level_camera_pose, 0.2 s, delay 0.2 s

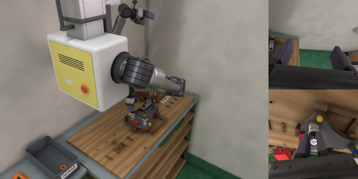R -31 816 1131, 0 100 0, 21 0 98, 18. L 85 281 1381, 84 39 39, 54 -49 -68, 94. Base. Camera 972, -1 51 86, 100 1 0
R492704533500600500521500598018 L521570595584539539554451432094 B500500500

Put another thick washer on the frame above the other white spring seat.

R492707533500600500521500598010
